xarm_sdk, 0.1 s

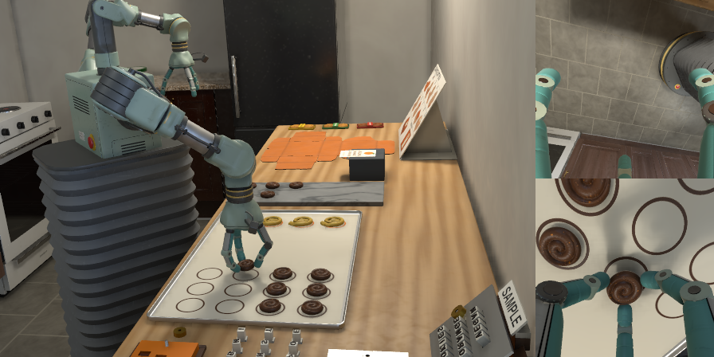R 76 -615 36, 0 0 -100, -73 68 0, 39, tips 0 -27 146, 25 14 146, -24 14 146. L 440 440 247, 0 0 -100, 0 -100 0, 142, tips 0 82 147, 71 -41 147, -71 -41 147. Base. Camera -541 -1781 651, 49 82 -31, 85 -53 -7
right.set_servo_cartesian([76.1, -615.0, 36.2, 179.7, 0.0, -133.0])
right.set_gripper_position(235)
right.move_thumb(0.0, -27.3, 146.4)
right.move_index(24.6, 14.0, 146.4)
right.move_middle(-23.7, 13.8, 146.4)
left.set_servo_cartesian([440.4, 440.4, 247.0, 180.0, 0.1, 0.0])
left.set_gripper_position(850)
left.move_thumb(0.0, 82.0, 146.6)
left.move_index(71.1, -41.1, 146.5)
left.move_middle(-71.1, -41.0, 146.5)
base.move(0.0, 0.0, 0.0)

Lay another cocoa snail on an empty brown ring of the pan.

right.set_servo_cartesian([73.8, -616.7, 34.4, 179.7, -0.3, -133.0])
right.set_gripper_position(147)
right.move_thumb(0.0, -25.1, 145.6)
right.move_index(20.6, 12.2, 144.9)
right.move_middle(-20.6, 12.1, 145.6)
left.set_servo_cartesian([441.0, 440.5, 246.7, 180.0, 0.1, 0.0])
base.move(0.0, 0.1, 0.0)
